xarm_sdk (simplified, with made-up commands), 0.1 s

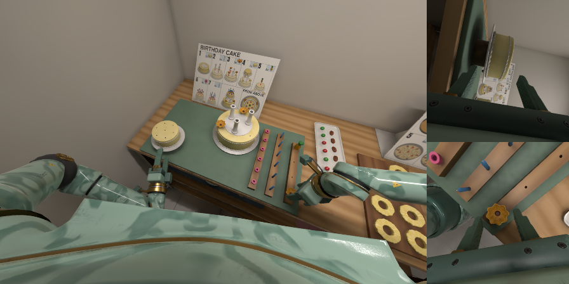R 275 -276 77, 10 10 -99, 70 -72 0, 55. L 355 253 75, 99 16 0, 0 0 100, 73. Base. Camera 112 9 615, 53 7 -84, 12 -99 0
right.set_servo_cartesian([275.4, -276.2, 77.5, -179.9, -8.1, 44.1])
right.set_gripper_position(424)
left.set_servo_cartesian([354.9, 253.2, 74.7, 89.8, -0.1, 99.2])
left.set_gripper_position(560)
base.move(0.0, 0.0, 0.0)

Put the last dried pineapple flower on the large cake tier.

right.set_servo_cartesian([275.4, -274.7, 60.2, -179.8, -8.1, 44.0])
base.move(0.1, 0.0, 0.0)
